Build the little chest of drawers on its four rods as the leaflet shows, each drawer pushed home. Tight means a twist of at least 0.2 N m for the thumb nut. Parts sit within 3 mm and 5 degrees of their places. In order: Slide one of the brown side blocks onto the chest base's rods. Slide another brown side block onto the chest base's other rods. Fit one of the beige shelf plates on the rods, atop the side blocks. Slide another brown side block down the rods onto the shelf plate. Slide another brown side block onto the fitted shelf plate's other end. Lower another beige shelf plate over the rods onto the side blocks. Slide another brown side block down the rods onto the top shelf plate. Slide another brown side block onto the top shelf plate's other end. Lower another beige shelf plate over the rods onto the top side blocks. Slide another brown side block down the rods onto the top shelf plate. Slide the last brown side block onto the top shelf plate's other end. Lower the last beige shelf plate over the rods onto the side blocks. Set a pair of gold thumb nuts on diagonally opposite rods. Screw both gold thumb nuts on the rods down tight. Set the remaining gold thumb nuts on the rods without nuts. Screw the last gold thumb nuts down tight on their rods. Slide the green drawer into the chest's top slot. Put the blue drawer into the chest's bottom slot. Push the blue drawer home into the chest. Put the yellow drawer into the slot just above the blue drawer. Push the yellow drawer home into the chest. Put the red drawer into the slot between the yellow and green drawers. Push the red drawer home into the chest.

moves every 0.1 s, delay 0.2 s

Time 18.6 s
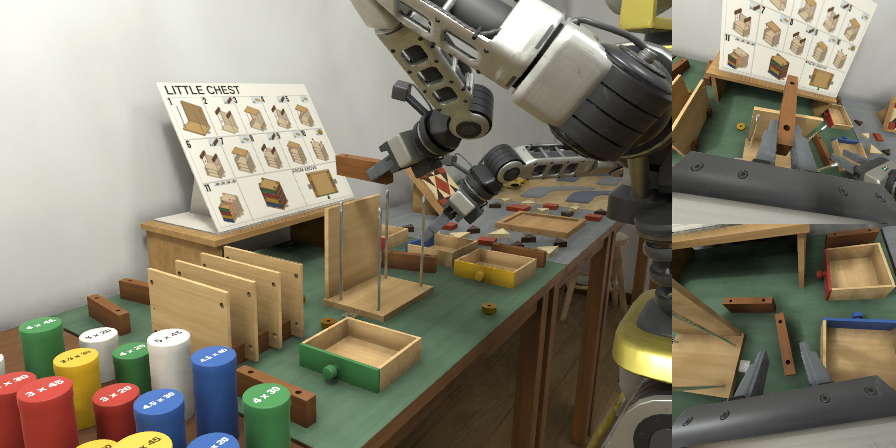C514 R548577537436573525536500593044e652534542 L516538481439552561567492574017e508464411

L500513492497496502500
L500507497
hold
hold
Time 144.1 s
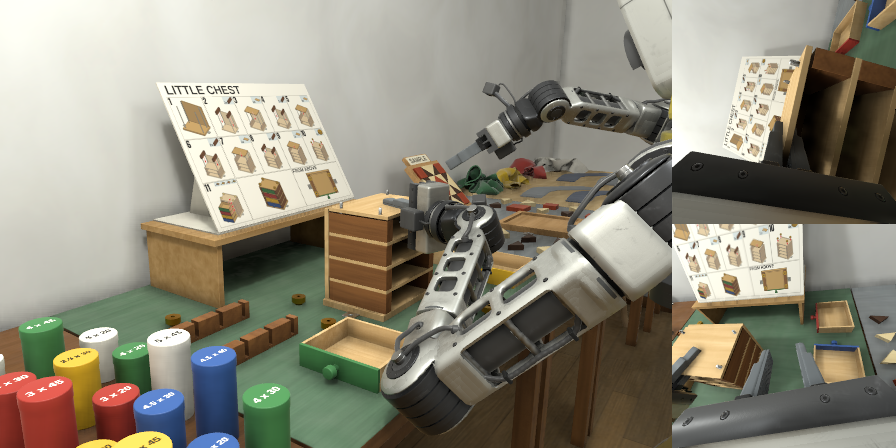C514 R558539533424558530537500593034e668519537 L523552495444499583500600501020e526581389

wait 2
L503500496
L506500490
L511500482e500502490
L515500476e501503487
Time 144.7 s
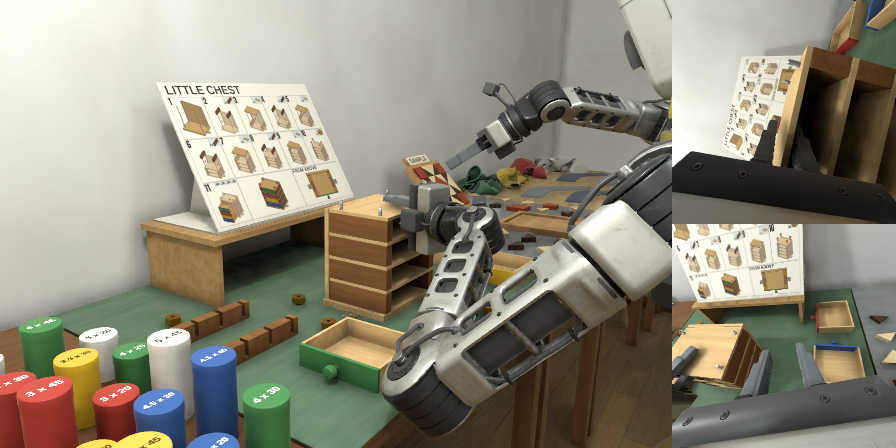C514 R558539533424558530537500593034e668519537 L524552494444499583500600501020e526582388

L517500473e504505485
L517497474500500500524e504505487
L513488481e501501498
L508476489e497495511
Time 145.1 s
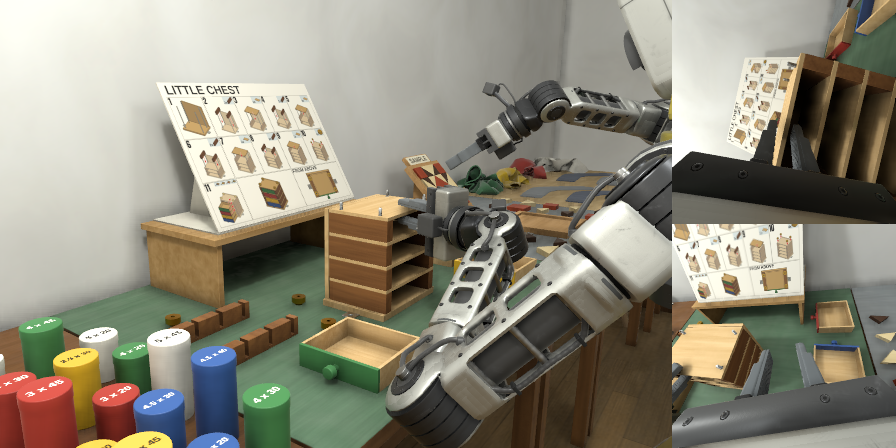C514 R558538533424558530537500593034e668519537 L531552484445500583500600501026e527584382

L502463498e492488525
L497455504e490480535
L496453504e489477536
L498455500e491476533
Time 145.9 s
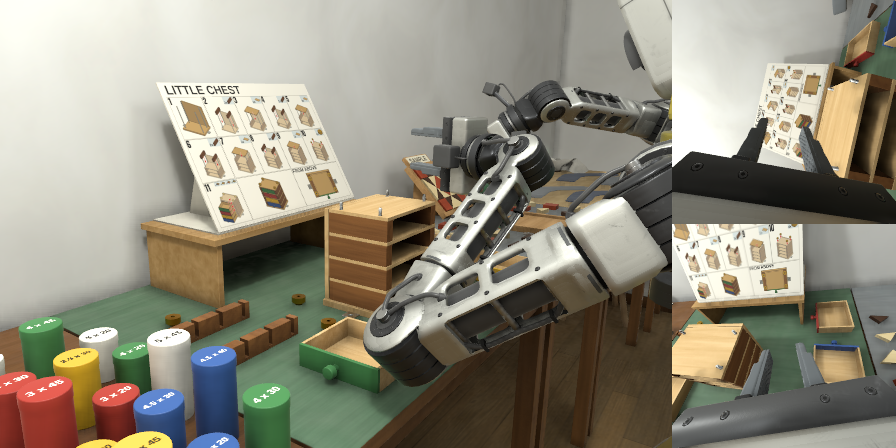C514 R558538533424558530537500593034e668519537 L533521479445500583500600501044e520569404

L502493497
hold
hold
hold
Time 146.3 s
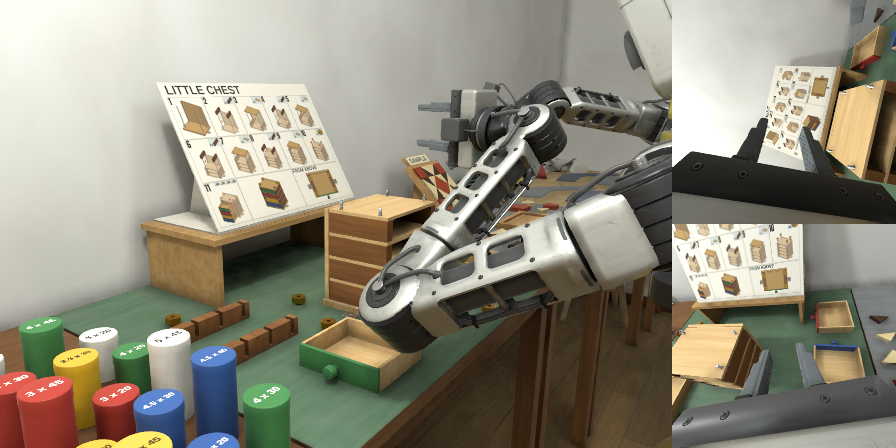C514 R558539533424558530537500593034e668519537 L535515478445499583500600501044e520566408

hold
L499500501
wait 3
B504500500
B516500500
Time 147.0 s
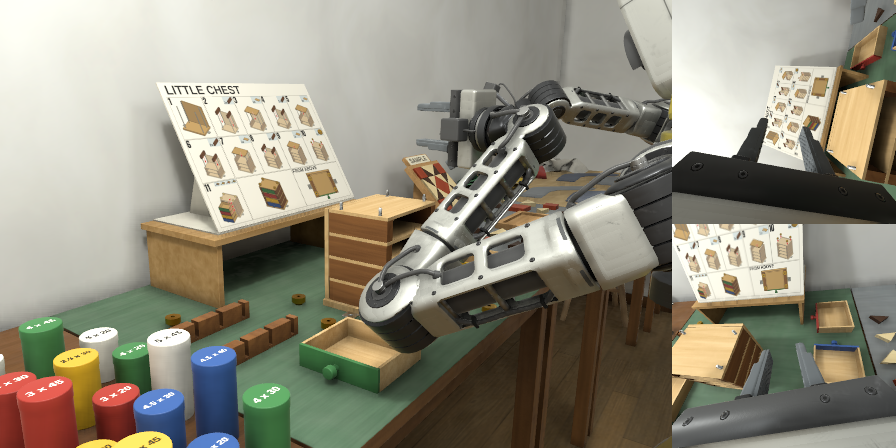C514 R558539533424558530537500593034e668519537 L534515478444499583500600501044e520566407

B532500500
R498502501500500500500 B545500500
B552500500
B550500500
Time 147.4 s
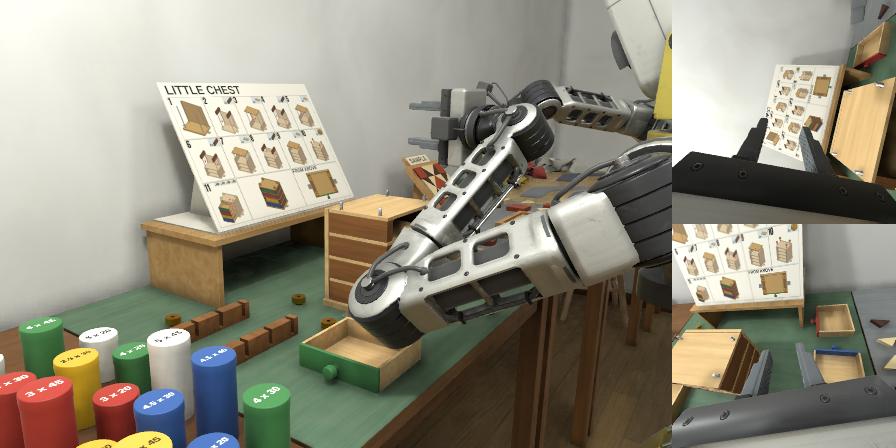C514 R551538539424558530537500593034e658519544 L527515483444499583500600501044e510566415

B542500500
B529500500
B513500500
hold
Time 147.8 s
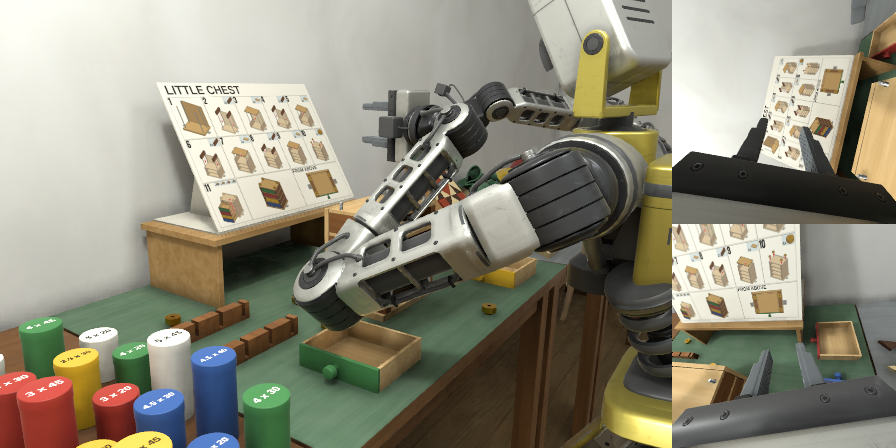C514 R534539551424558530537500593034e643519556 L510515496444500583500600501044e495566426

hold
hold
hold
hold
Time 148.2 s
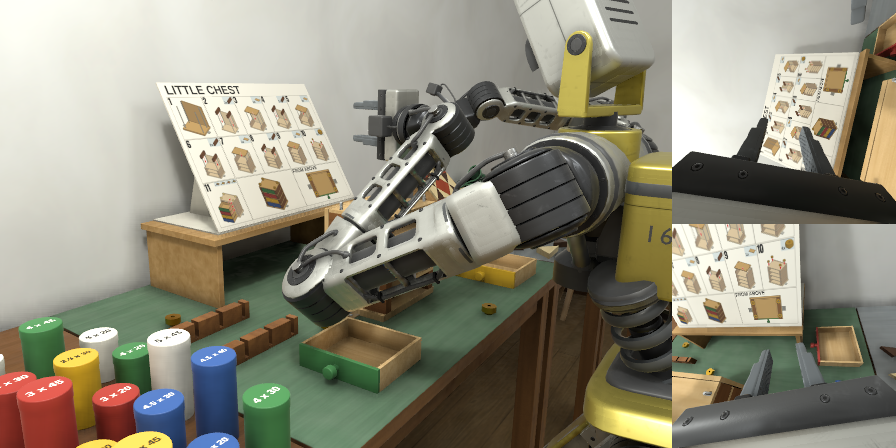C514 R533538552424557530537500593034e643519556 L510515497444499583500600501044e495566426

hold
R494496497502498504510 L493503504496501499500
R487491493505496508500 L483507509491503498500
R477485486508492515500 L469512512484505496500
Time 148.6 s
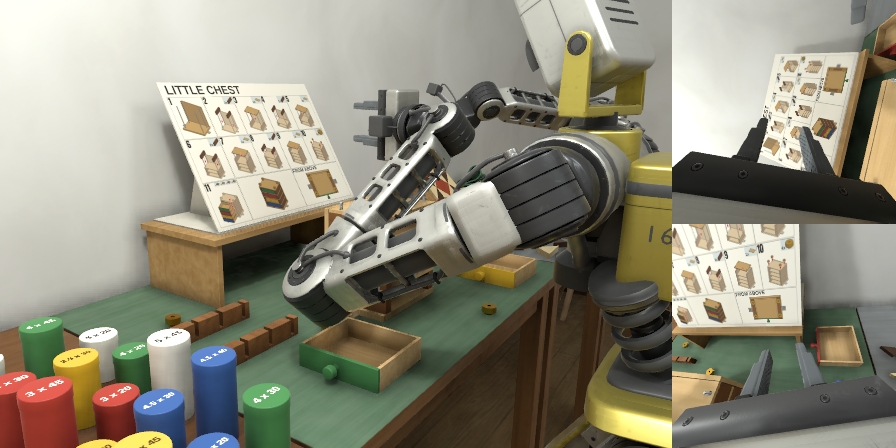C514 R532538552422555530536500593044e643519556 L508515498445502583501600498044e495566426

R470480479510488520500 L457518513478507494500e485487482
R467477472512484522500 L449521509474508493500e482482480
R467477465513481522500 L445521502473509493500e483478482
R469479459513478521500 L444520494472509493500
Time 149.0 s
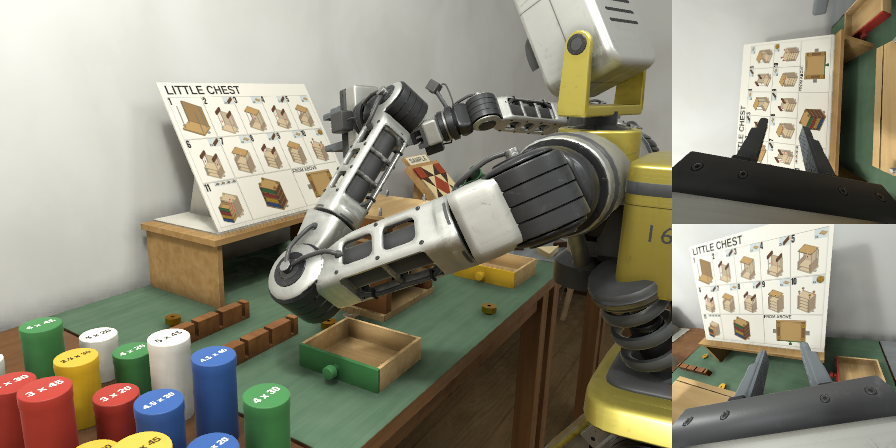C514 R520530543406528521520494598044e639521558 L491523502454532583507594467044e489561419

R472481456513475518500 L444518488472509493500
R476486453513473515500 L445516481472510493500
R480490450514472513500 L447513475472510492500
R484495450514472510500 L450510470472509493500e491455497
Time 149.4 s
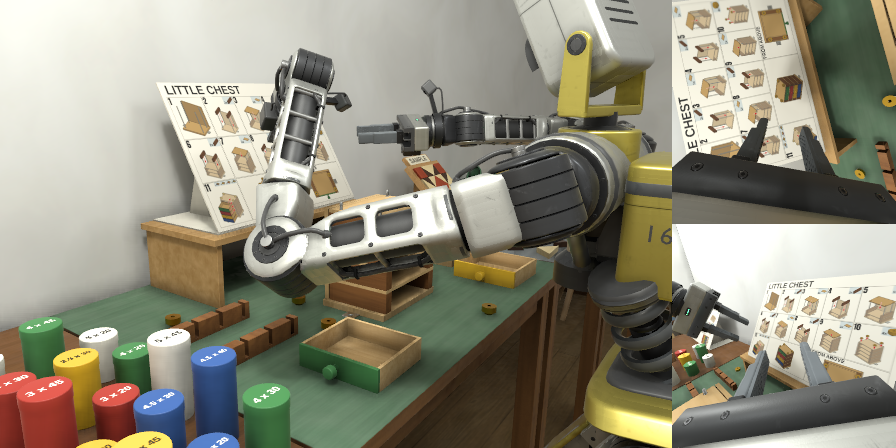C514 R508522523401500487488477596044e628526560 L466531497471569566510571430044e483548415

R487499451515472506500 L453509467472509493500e493448495
R489504451516472503500 L457514464474508494500
R491508451517472501500 L462522464476507494500e502467504
R494512454518473499500 L471537471480505495500e501484503
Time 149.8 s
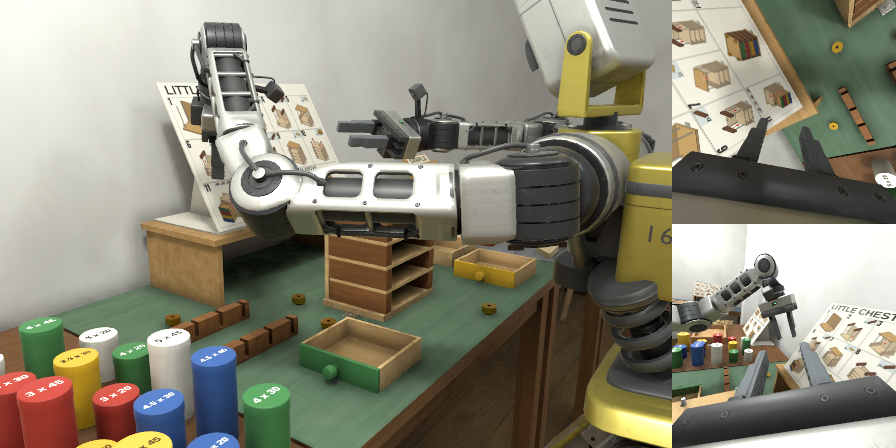C514 R502521501416497446453454575044e615525560 L446536482488593535504536407044e481529414

R496516457519474496500 L478549477485504497500
R497519460521476494500 L484558482488504498500
R498521464522478493500 L487559486490503498500
R500522469523480491500 L490558488492502499500
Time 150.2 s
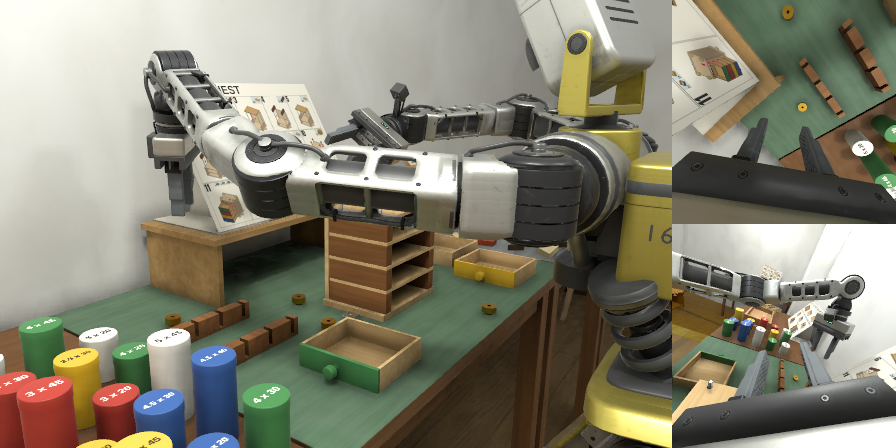C514 R501528482443521420428440535044e598513555 L435556471497599512498512401044e481528415

R500523473524483490500e464462467 L492554490493502499500
R499523477525485490500 L493541491495501499500
R499523481526487490500 L496526495497501499500
R498526485527490490500 L498513498
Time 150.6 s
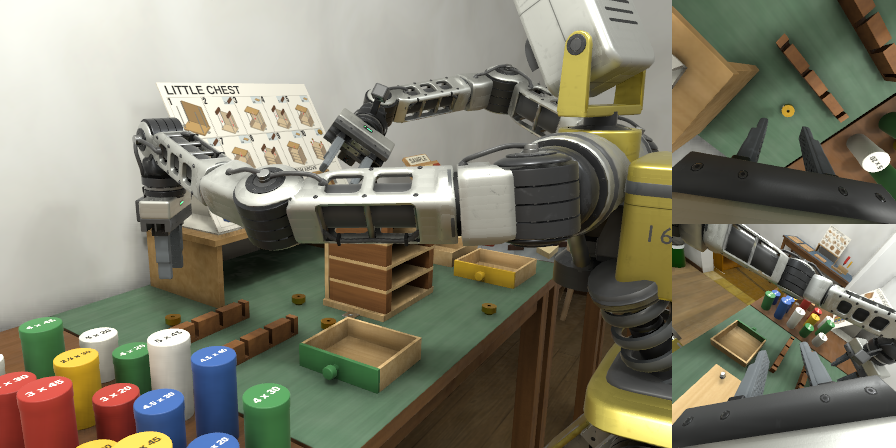C514 R500540468474560425416448487044e582498541 L431579466500600501496501400044e482537416

R497529487528492490500
R496532490529495491500e473480447 L500500500
R496534493529497492500e475485444
R496536495527499493500e476496448
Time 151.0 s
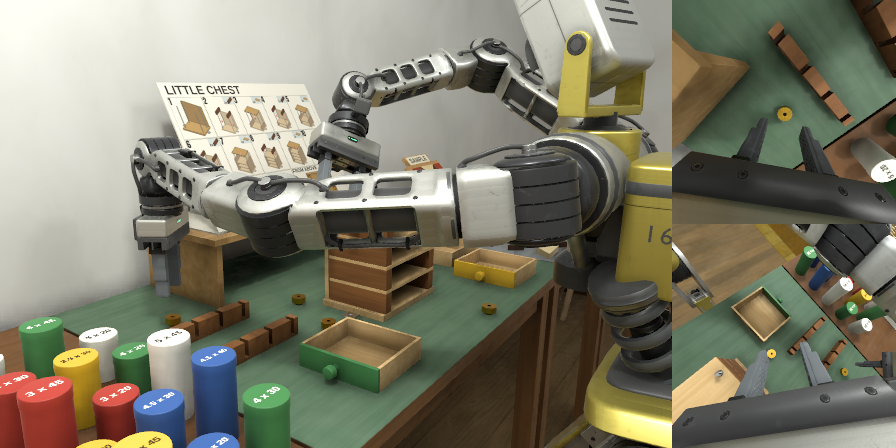C514 R499551464490587451413468462044e569488519 L431582466500600500495500400044e482539416

R496539496525500494500e477508457
R496545498521501495500e476520470
R497549498517502497500e477528481
R498540499512502499500e483526489
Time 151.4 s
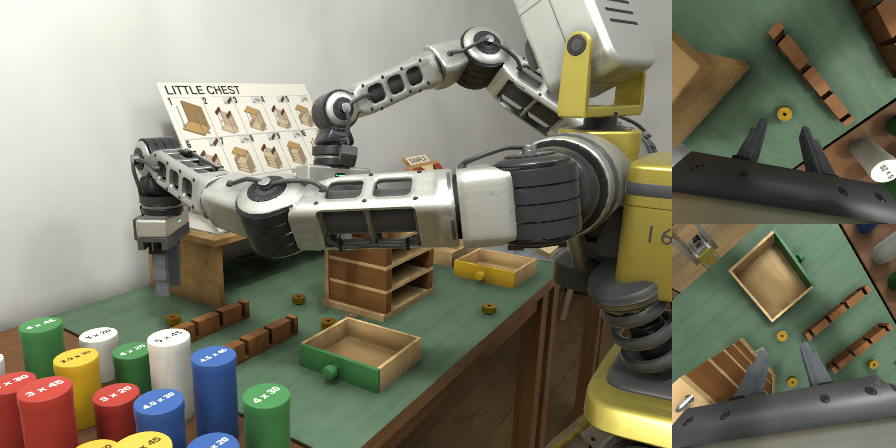C514 R498569462499599487411493454044e559491500 L431581466500600500495500400044e482539416

R498526499507501499500e489520494
R499513499503500500500e494511498
hold
hold
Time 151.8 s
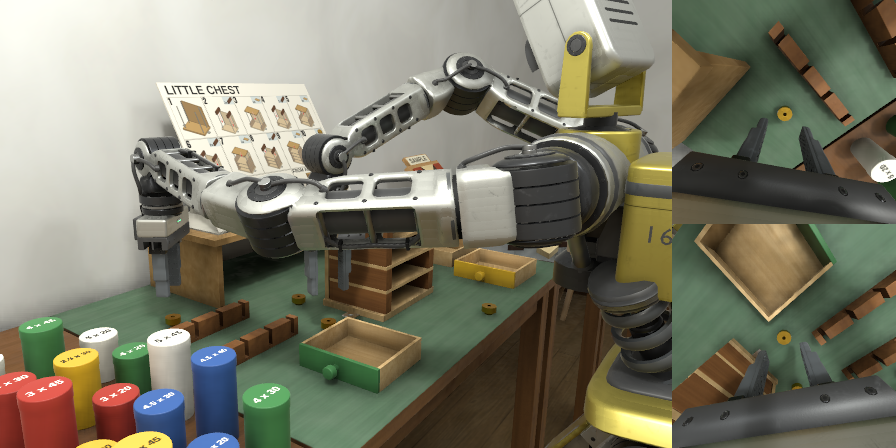C514 R497581461500600500411500455044e554500497 L431582466500600500495500400044e482539416

R500499500500500500500
R500500500
hold
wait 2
L501500499
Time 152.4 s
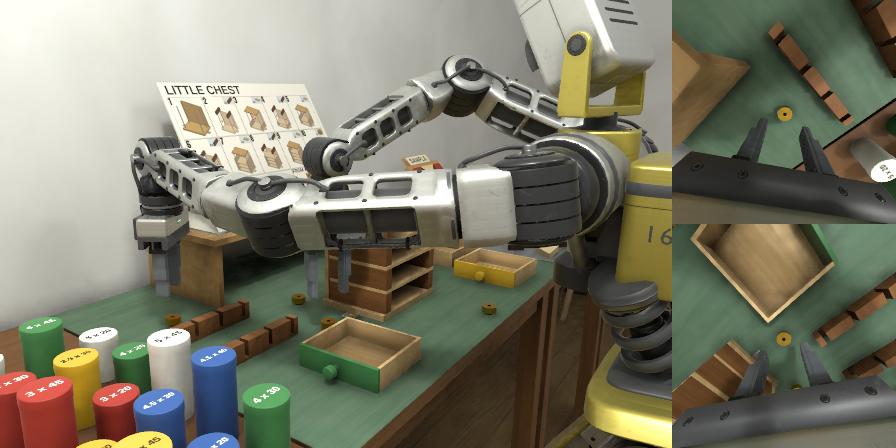C514 R497582461500600500411500455044e554500497 L431582466500600500495500400044e482539416

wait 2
L500500500
hold
R501502500500498500500 L500502500500501500500
R501506500500493500500e497509507 L501507500500504500500
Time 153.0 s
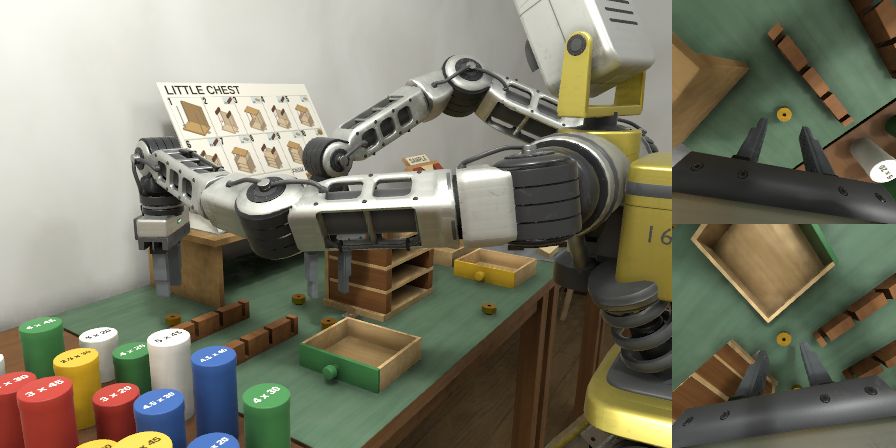C514 R497582461500600500411500455044e554500497 L431582466500600500495500400044e482539416

R500513500500489500500e495516510 L501514500500505500500
R499521500500488500500e494521509 L501522500500505500500
R500524499500491500500e494523507 L501525499500504500500
R500522500e495522507 L500522499
